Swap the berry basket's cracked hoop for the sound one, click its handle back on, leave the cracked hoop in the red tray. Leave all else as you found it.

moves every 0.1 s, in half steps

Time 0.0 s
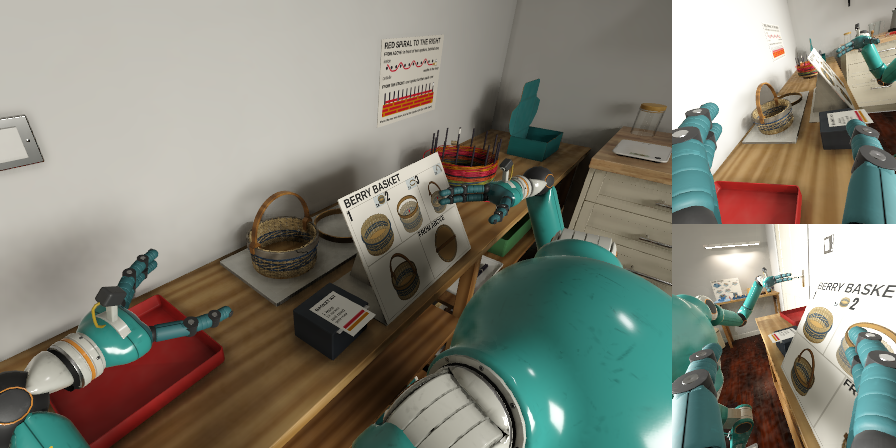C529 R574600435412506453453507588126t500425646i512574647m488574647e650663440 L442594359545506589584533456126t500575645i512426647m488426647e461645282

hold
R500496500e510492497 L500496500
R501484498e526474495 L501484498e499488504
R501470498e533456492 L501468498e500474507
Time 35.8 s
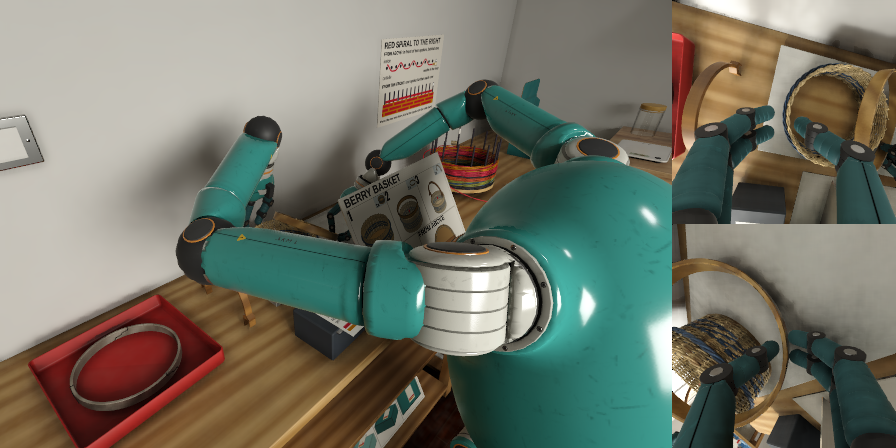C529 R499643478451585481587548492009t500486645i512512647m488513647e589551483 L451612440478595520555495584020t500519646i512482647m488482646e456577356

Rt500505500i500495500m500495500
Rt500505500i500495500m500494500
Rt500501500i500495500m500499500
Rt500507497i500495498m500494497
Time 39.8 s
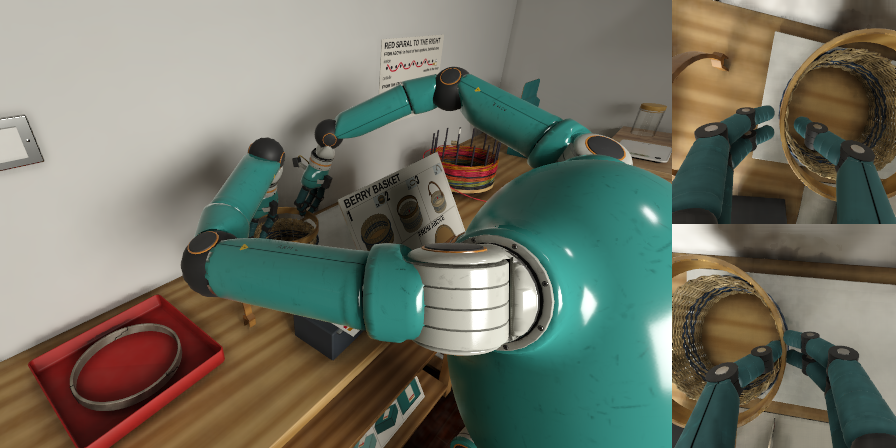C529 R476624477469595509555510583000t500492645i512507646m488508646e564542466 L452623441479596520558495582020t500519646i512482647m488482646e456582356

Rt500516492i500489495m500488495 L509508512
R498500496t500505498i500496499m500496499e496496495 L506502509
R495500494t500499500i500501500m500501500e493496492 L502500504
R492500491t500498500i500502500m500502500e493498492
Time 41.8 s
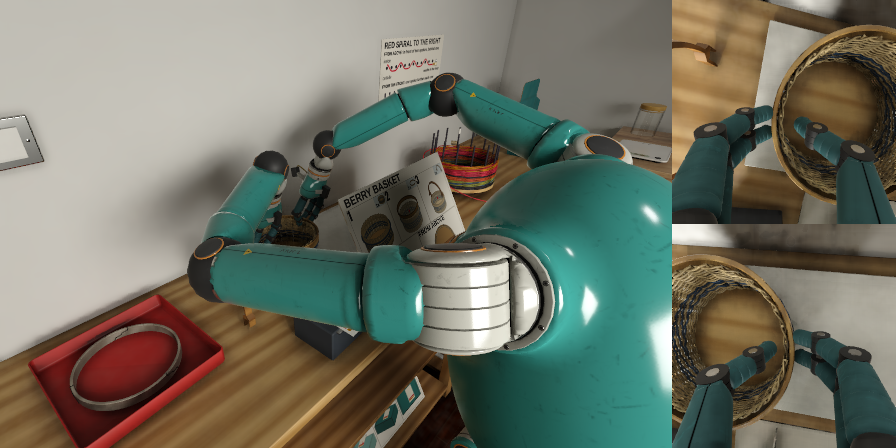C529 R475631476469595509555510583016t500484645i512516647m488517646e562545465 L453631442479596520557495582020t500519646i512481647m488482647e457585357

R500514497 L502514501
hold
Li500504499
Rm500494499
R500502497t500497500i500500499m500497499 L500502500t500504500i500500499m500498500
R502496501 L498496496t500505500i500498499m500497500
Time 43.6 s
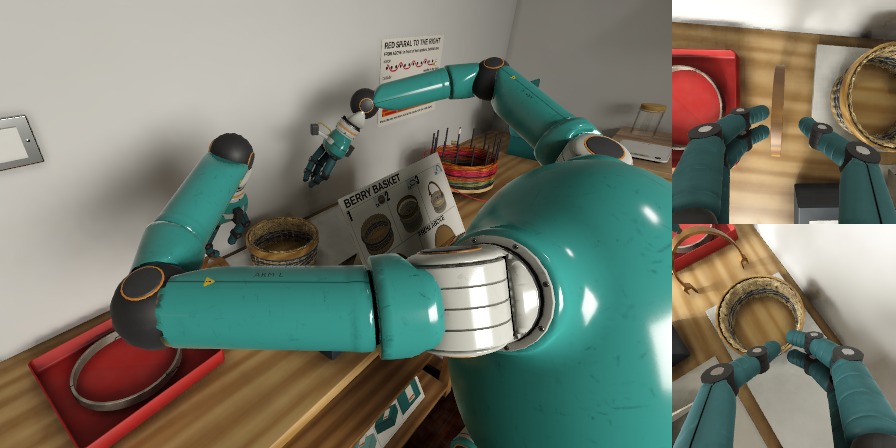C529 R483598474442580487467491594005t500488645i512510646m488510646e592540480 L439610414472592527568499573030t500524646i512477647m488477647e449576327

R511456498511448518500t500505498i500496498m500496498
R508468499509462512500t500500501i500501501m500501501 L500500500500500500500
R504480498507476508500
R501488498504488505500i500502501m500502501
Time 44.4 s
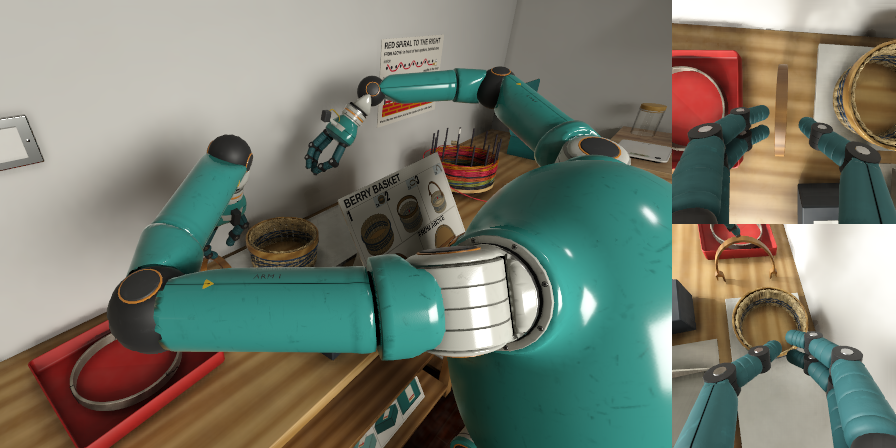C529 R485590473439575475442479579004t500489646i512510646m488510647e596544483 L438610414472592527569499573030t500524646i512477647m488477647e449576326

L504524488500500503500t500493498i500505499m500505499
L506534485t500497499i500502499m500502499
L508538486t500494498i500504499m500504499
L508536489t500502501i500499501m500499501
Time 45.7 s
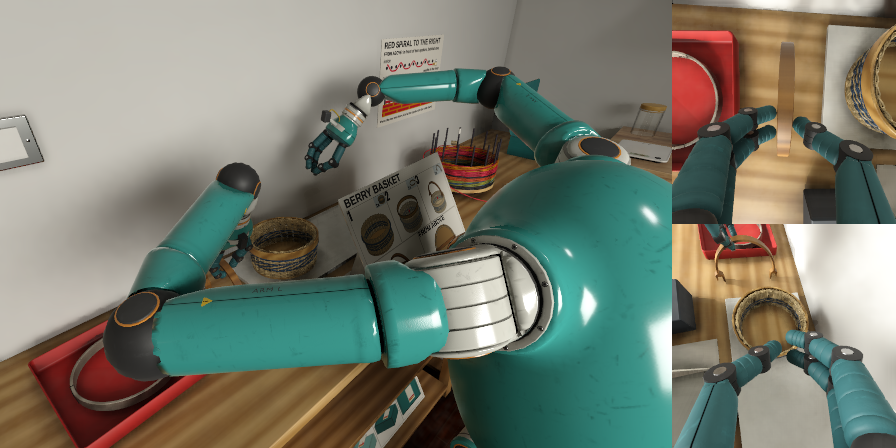C529 R485590473439575475442479579004t500489646i512510646m488510647e596544483 L441621410471592527568500573016t500518646i512484647m488484647e449580321

Lt500497500i500506500m500506500
Lt500497499i500503499m500503499
Lt500492496i500505497m500505497
Lt500487494i500508496m500508496
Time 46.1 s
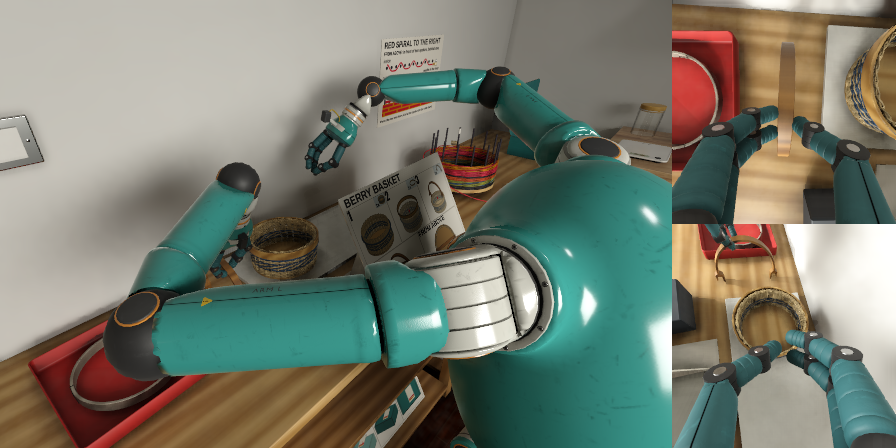C529 R485590473439575475442479579004t500489646i512510646m488510647e596544483 L441621410471592527568500573012t500516646i512487647m488487647e449580321

Lt500487494i500509496m500509496
Lt500487495i500510496m500510496
hold
Lt500488495
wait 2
L500486500
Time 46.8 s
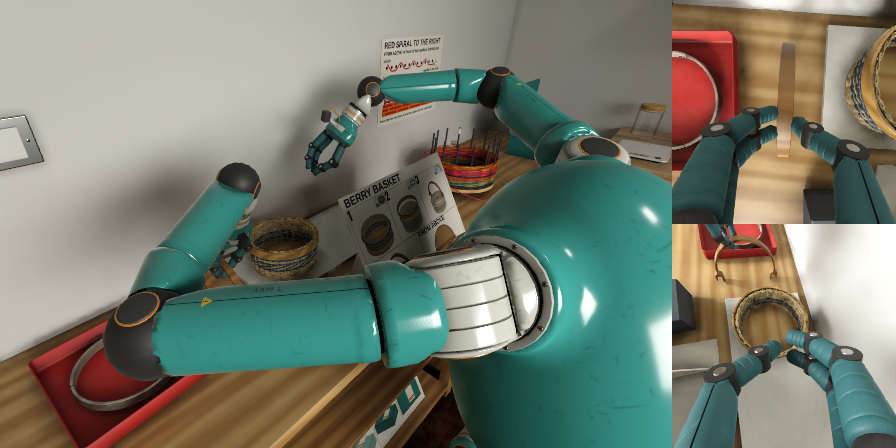C529 R485590473439575475442479579004t500489646i512510646m488510647e596544483 L441621410471592527568500573011t500515645i512487647m488487647e449580321

L500468500
L500444500
L500424500
L499406502
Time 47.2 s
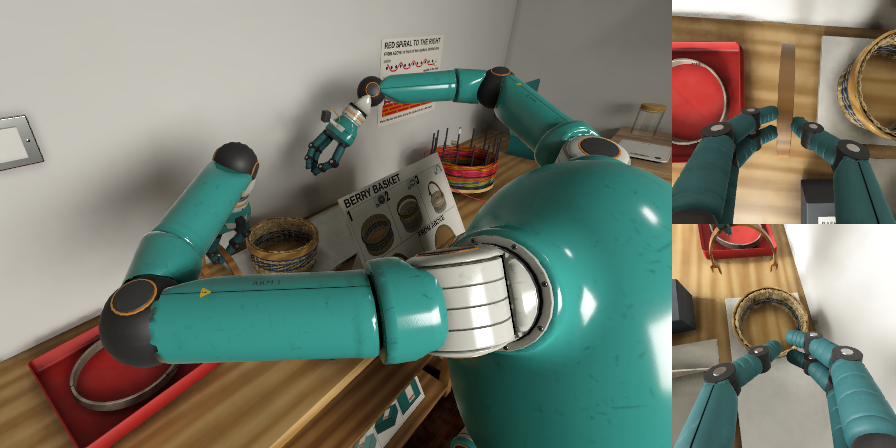C529 R485590473439575475442479579004t500489646i512510646m488510647e596544483 L441610410471592527568500573011t500515645i512487647m488487647e449575322

L499402504500504500500
L505418514500514500500
L509442524500524500500
L514472538500538500500
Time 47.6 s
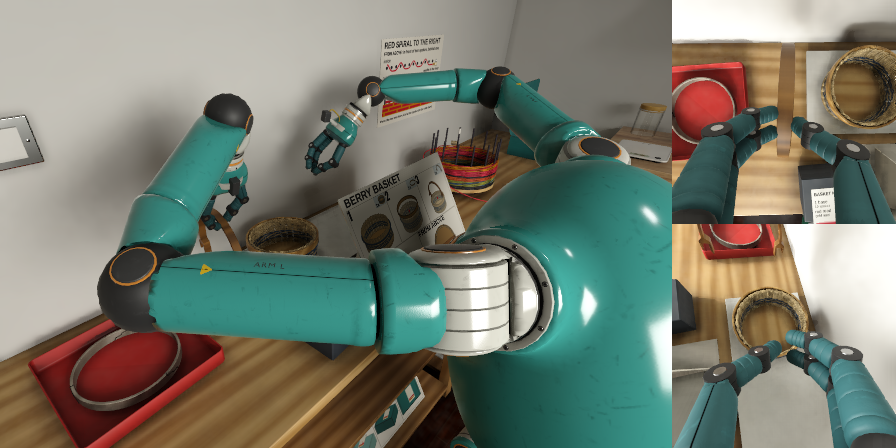C529 R485590473439575475442479579004t500489646i512510646m488510647e596544483 L442592413474592530575500566011t500515645i512487647m488487647e449568327

L517492548499548502500
L519504552500554500500
L521504553500556500500
L519504552500554500500
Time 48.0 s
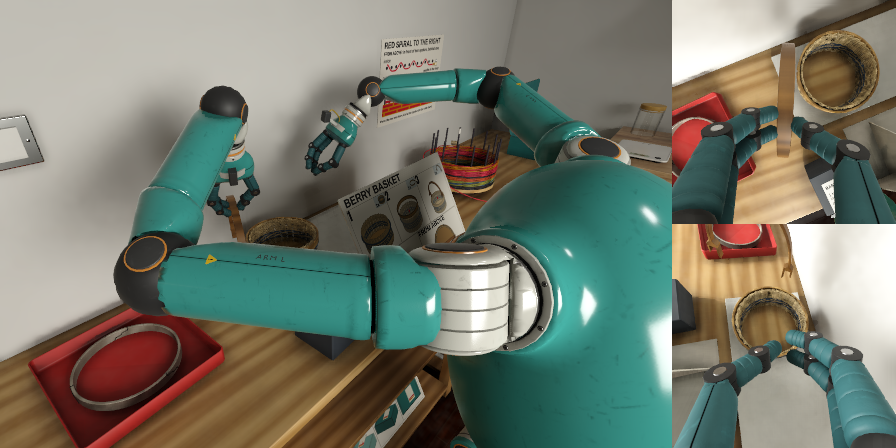C529 R485590473439575475442479579004t500489646i512510646m488510647e596544483 L446592424487592537595501532011t500515645i512487647m488487647e449569334

L519504552500554500500
L519506554500556500500
L519504554500554500500
L519506554500554500500
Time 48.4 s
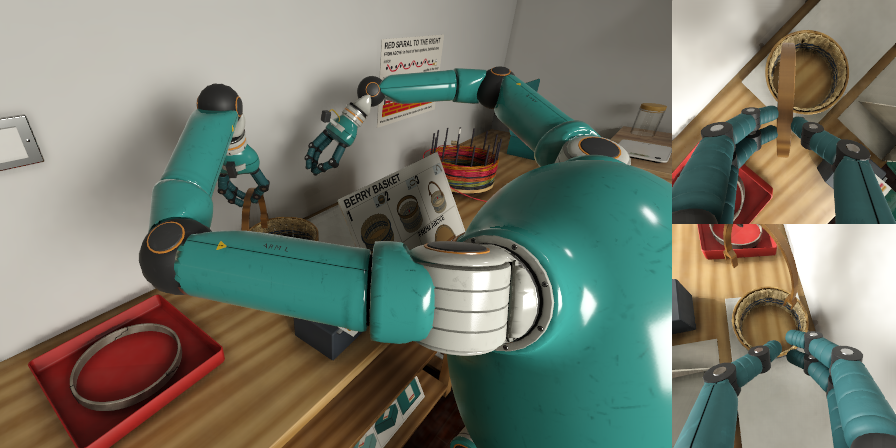C529 R485590473439575475442479579004t500489646i512510646m488510647e596544483 L451593436503592539600500491011t500515645i512487647m488487647e451570345

L519504552500554500500
L521504553500556500500
L519504554502554501500
L519504549502550501500
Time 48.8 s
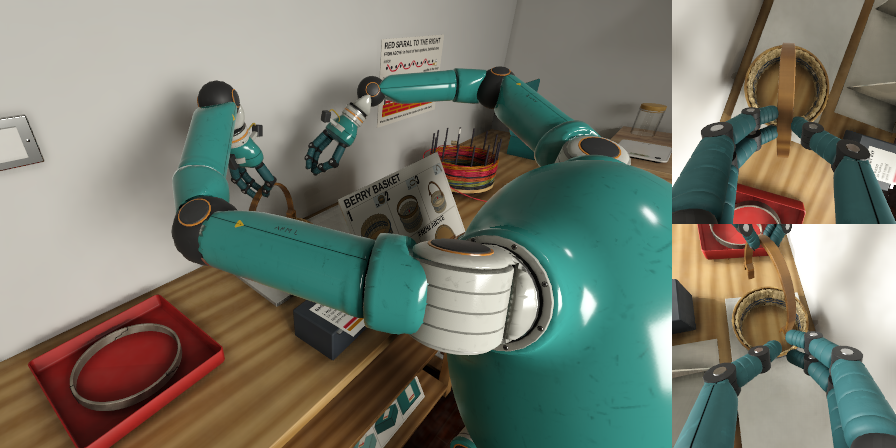C529 R485590473439575475442479579004t500489646i512510646m488510647e596544483 L456594447519592534588500452011t500515645i512487647m488487647e456569359

L516504542500544500500
L510502530500532500500
L506502519502520501500
L503500510
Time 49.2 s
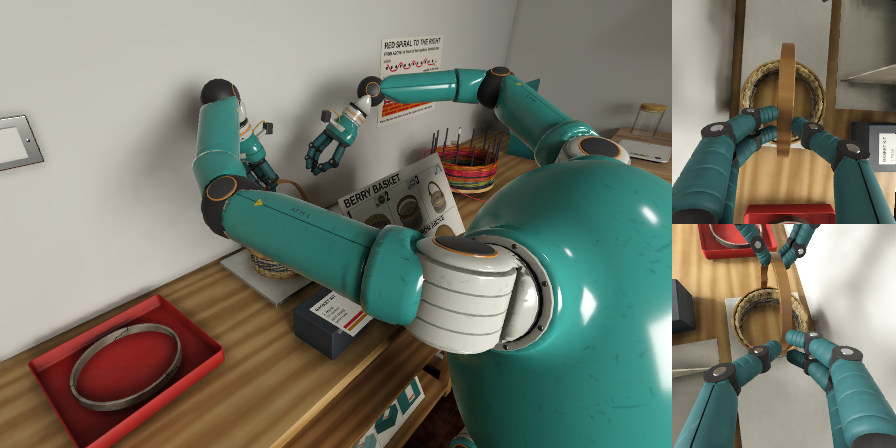C529 R485590473439575475442479579004t500489646i512510646m488510647e596544483 L459594454527592529573500431011t500515645i512487647m488487647e462566369

L502500504500502500500
hold
hold
R494506498 L500508500500500503500
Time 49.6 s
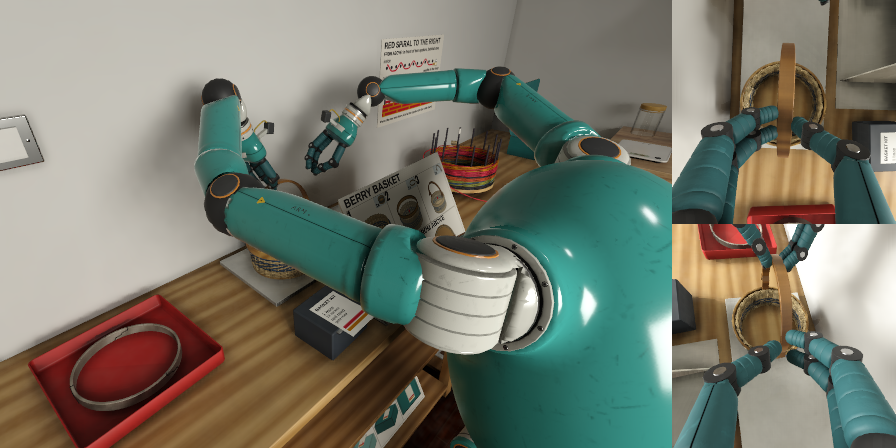C529 R485590473439575475442479579004t500489646i512510646m488510647e596544483 L459594455527592529572500431011t500515645i512487647m488487647e463566370

R488514493 L501518498502500504500
R476526489 L500528500
R468532486 L500530500
R465536484498498499500 L500530500
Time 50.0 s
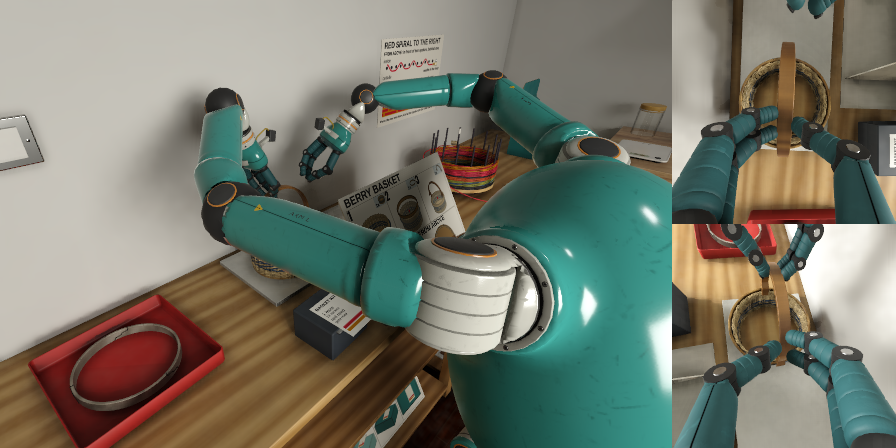C529 R480595471439575474442480579004t500489646i512510646m488510647e591547482 L459599455525592529572502430011t500515645i512487647m488487647e462569369

R466534485 L500526500
R475526487e472506491 L500514500
R484518491
R492508497
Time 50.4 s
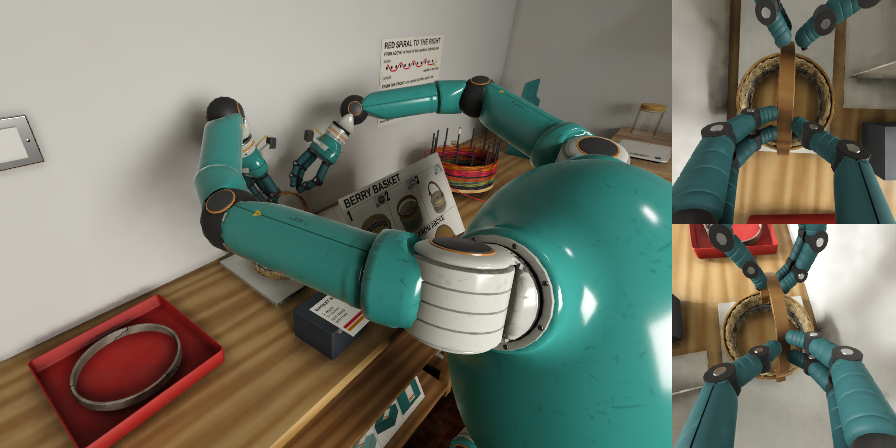C529 R475600468439575473441480579004t500489646i512510646m488510647e585549480 L459603454525592530572502431011t500515645i512487647m488487647e461571368

hold
hold
hold
R502506501 L500502500t500484493i500513495m500513495
R500514503 L500504500t500474486i500521490m500521490
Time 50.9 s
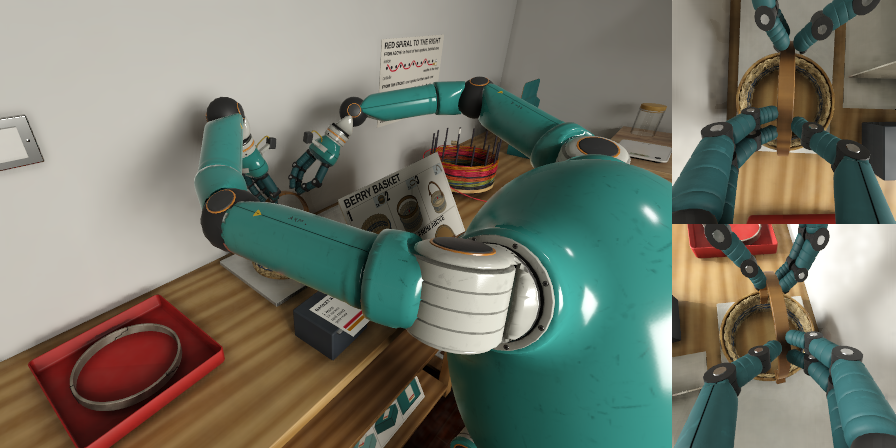C529 R475602468439575473441480579004t500489646i512510646m488510647e585550481 L459603454525592530572502431011t500515645i512487647m488487647e461571368

R500520503 L502508501t500466478i500528485m500528485
R500518500 L500510500t500466478m500529485
R500516500 L500512500i500528485
R500520500 L500514500t500467479
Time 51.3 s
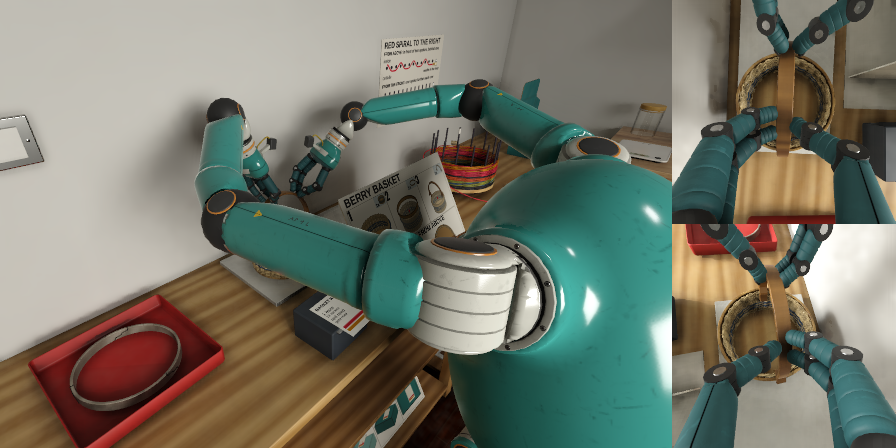C529 R475604469439574474442480579004t500489646i512510646m488510646e585551481 L459603454525592530572503431009t500513644i512487646m488487646e461571368

Li500529485m500529485
R498516499
R500500500 L500504500
R500480500m500500501 L500496500
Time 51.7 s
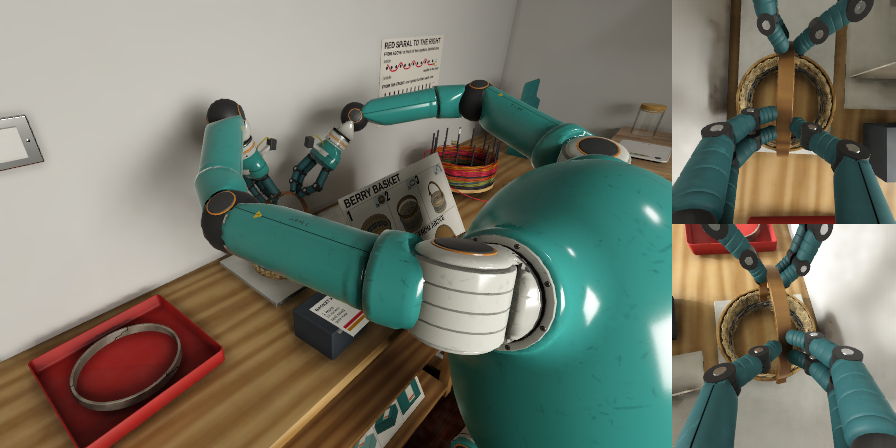C529 R475604469439575474442480579004t500489646i512510646m488511647e585551481 L459603455525592530572503431009t500513644i512487646m488487646e461572368

R497462500 L500490500
R497454500 L500486500
R501472498
L502494501
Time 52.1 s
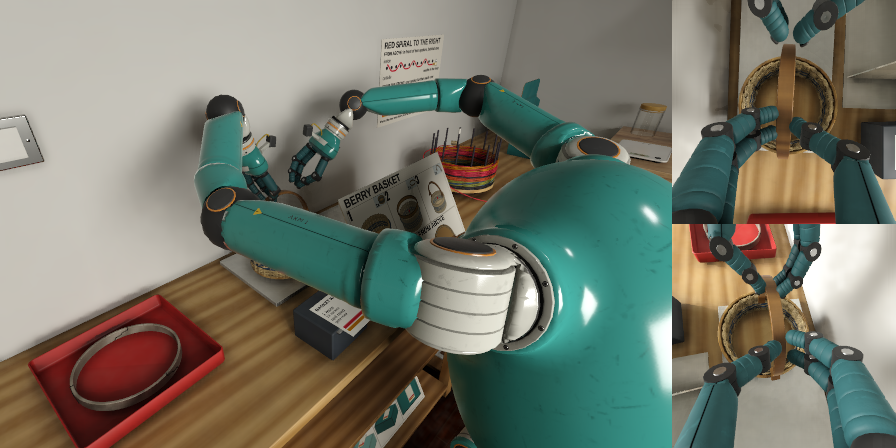C529 R475597469439575474441480579004t500489646i512510646m488510647e585549480 L459602454525592529572502431009t500513644i512487646m488487646e462570368

L500498500
hold
hold
hold
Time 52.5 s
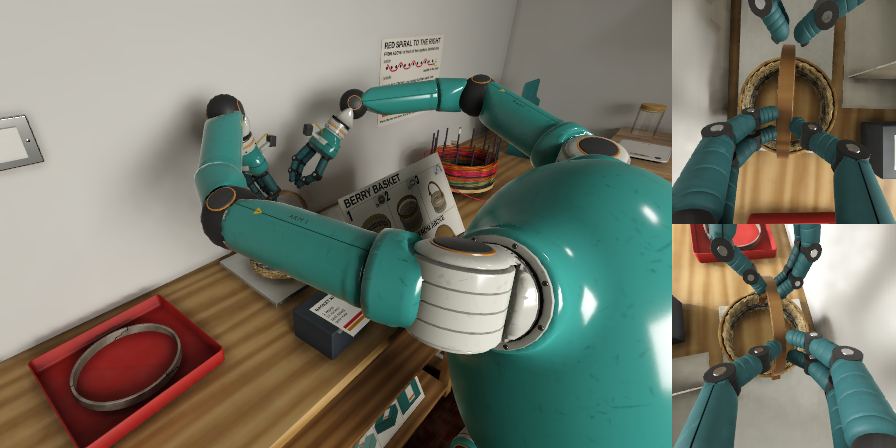C529 R475597469439575473441480579004t500489646i512510646m488510647e585548480 L459601455525592529572502431009t500513644i512487646m488487646e462570368

hold
hold
hold
hold
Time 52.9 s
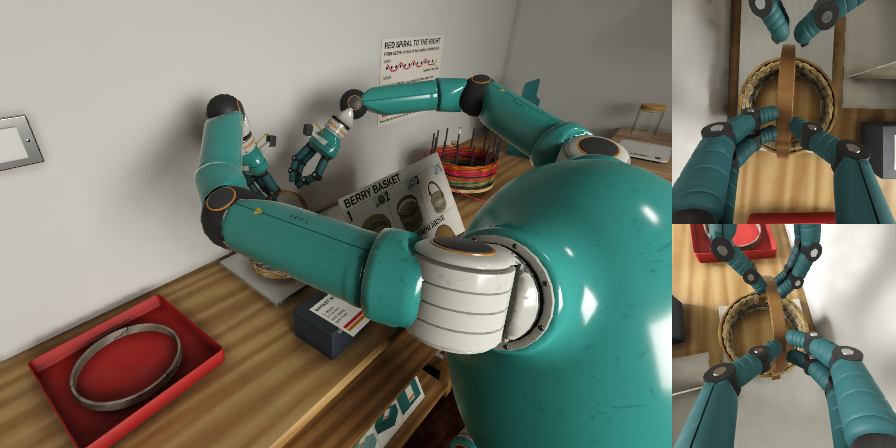C529 R475597469439575473441480579004t500489646i512510646m488510647e585548480 L459601455525592529572502431009t500513644i512487646m488487646e462570368

L500500500
L500506500
L500512500t500475486i500523489m500523489
L500510500t500491496i500508497m500508497
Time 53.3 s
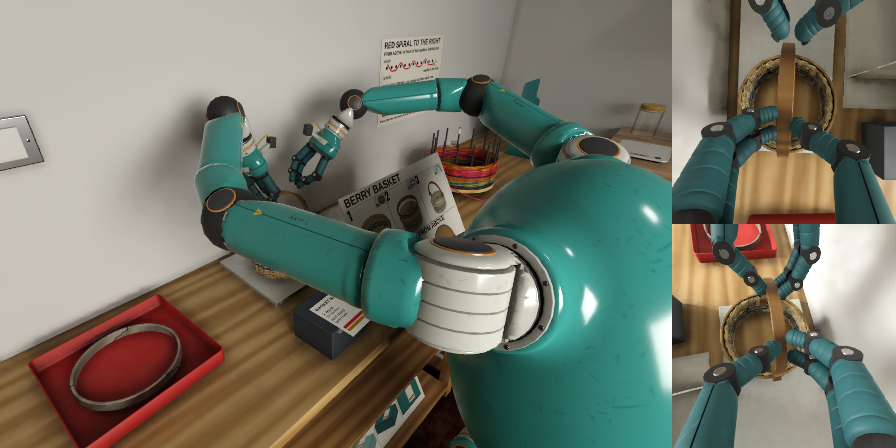C529 R475597469439575473441480579004t500489646i512510646m488510647e585548480 L459603455525592529572502431009t500514644i512487646m488487646e461571368

Lt500501500i500499500m500499500
Lt500502500i500498500m500498500
Lt500502500i500496500m500497500
Lt500503500i500496500m500496500
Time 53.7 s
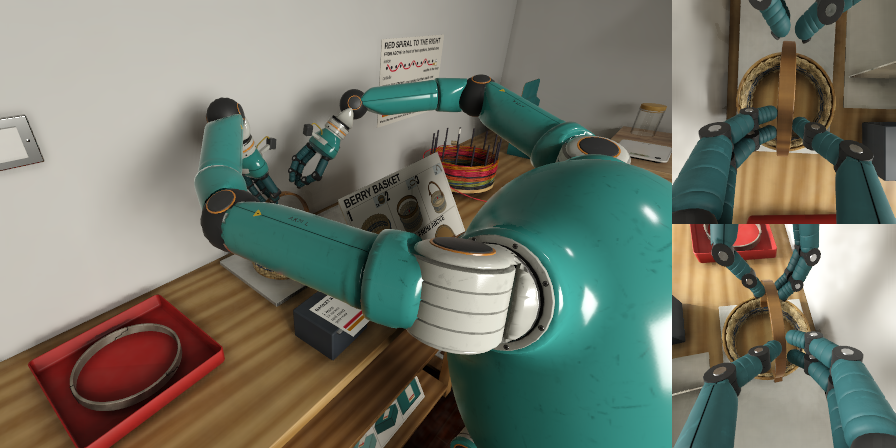C529 R475597469439575473441480579004t500489646i512510646m488510647e585548480 L459603455525592529572502431015t500517645i512485647m488485647e461571368

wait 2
Li500498500m500498500
Lt500501500m500498500
hold
Lt500501501i500499500
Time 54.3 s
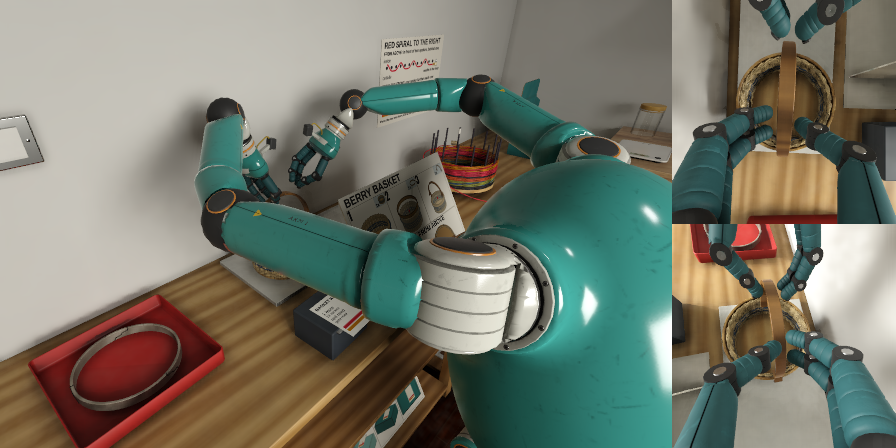C529 R475597469439575473441480579004t500489646i512510646m488510647e585548480 L459603455525592529572502431023t500520646i512480647m488480647e461571368

hold
Lt500501500
hold
R502500501t500496500i500504500m500504500 Lt500504500i500497500m500497500
R510498503t500487500i500512500m500512500 L498490496t500512500i500488500m500488500
R525494503t500480500i500520500m500520500 L496478492t500520500i500480500m500480500
R545486506t500475500i500526500m500526500e544482511 L491464486t500518500i500482500m500482500
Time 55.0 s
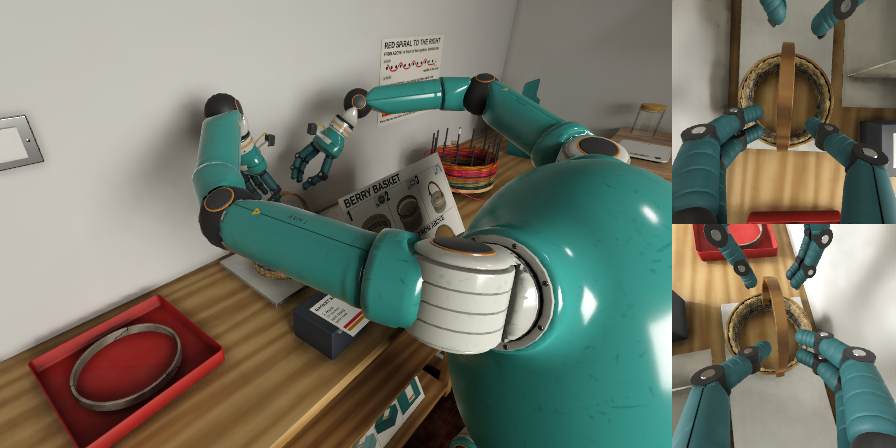C529 R477596469439575474441480579024t500478646i512519646m488520647e588548481 L458601454525592529572502431043t500531646i512471647m488471647e461570367

R564482508t500480500i500521500m500521500e563476512 L488456476
R582480511i500514500 L491458451
R588476513m500506499 L496468428
R582480511 L496482415
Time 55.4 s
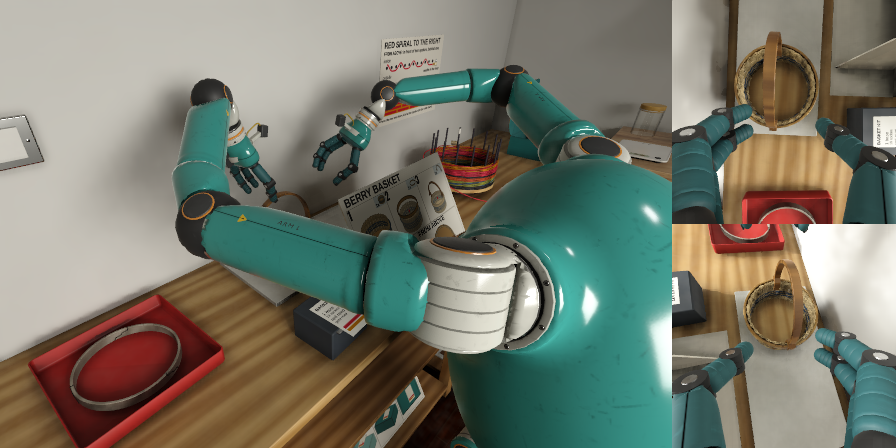C529 R494592472439575474442480579064t500459646i512540647m488540647e604544484 L457593444525592530572503431065t500542646i512460647m488460647e456568359

R568482509i500501500 L499482414500500500500e470514426
R552486507t500499500 L498486422
R534490505 L501488436
R516494502 L499490454
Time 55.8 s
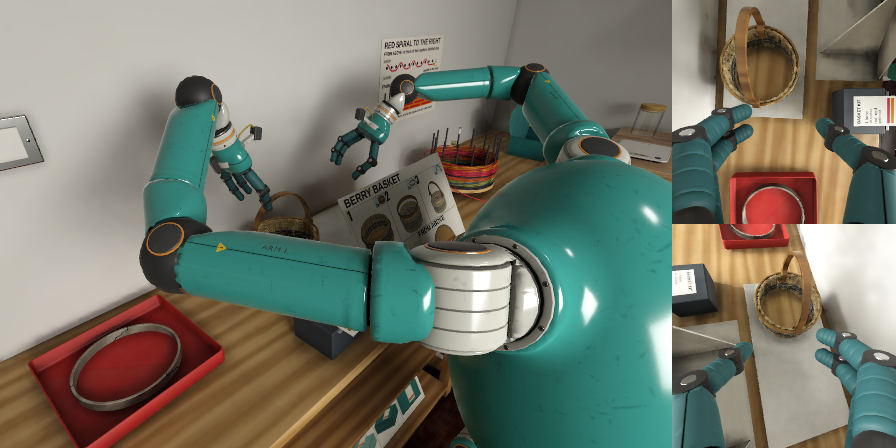C529 R506588473439575474442480579065t500458646i512541647m488541646e616543484 L456589425524592530572504431065t500542646i512460647m488459647e451570343

L500496470
L501498486
L500498497
hold
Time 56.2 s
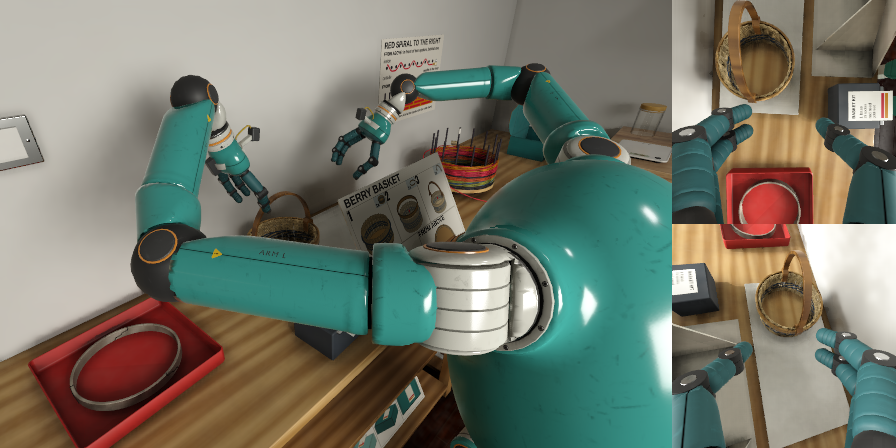C529 R506589473439575474441480578065t500458646i512541647m488541646e617543484 L456588423525592530572503431065t500542646i512460647m488459647e450570340

hold
L500500500
hold
hold
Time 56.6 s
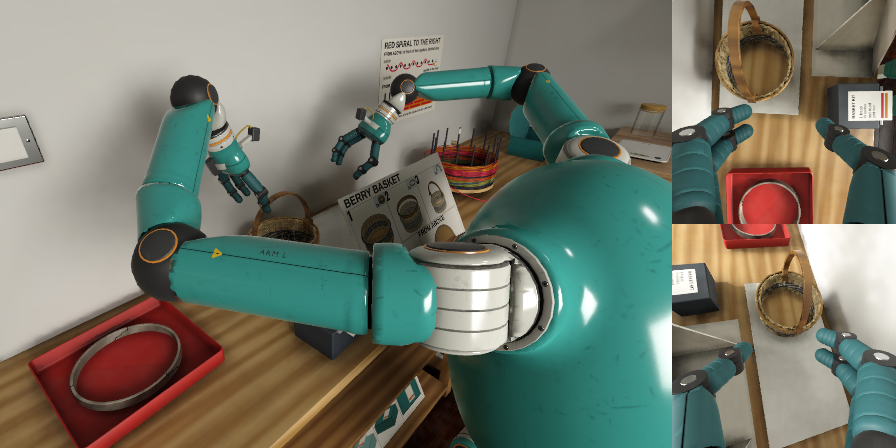C529 R506589473439575474441480578065t500458646i512541647m488541646e617543484 L456588423525592530572503431065t500542646i512460647m488459647e450570340

hold
hold
hold
hold
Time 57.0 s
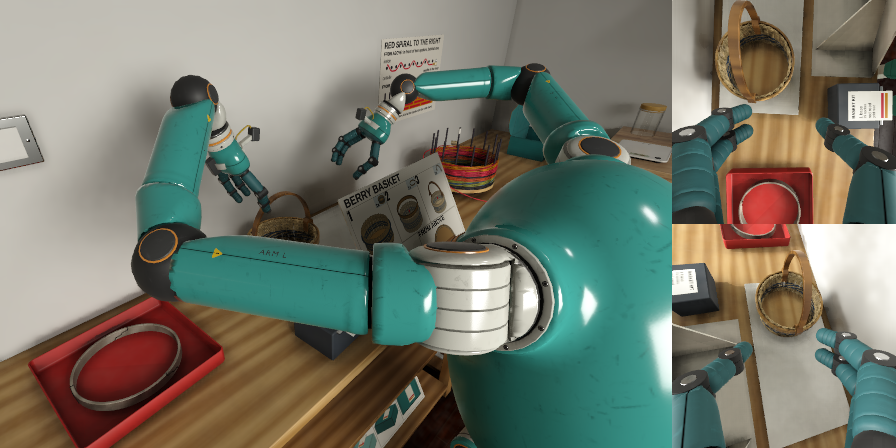C529 R506589473439575474441480578065t500458646i512541647m488541646e617543484 L456588423525592530572503431065t500542646i512460647m488459647e450570340

done
